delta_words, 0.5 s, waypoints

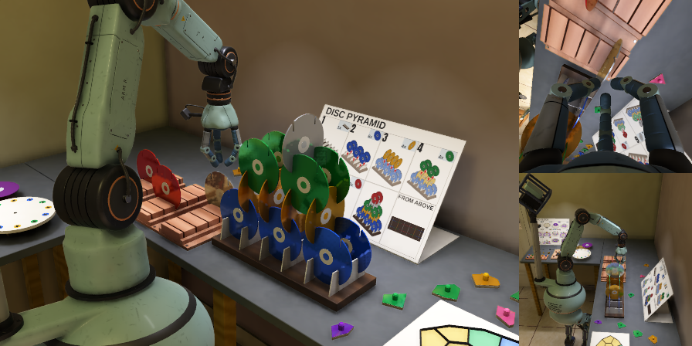R -95 527 1359, 1 100 -3, 72 2 70, 19, tips 0 -17 146, 15 9 146, -15 9 146. Base. Camera 687, 0 38 92, 100 -1 0

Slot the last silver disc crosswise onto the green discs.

R left 1 down 12 away 1 tipaway 0 open 1t500500501i500500500m500500500
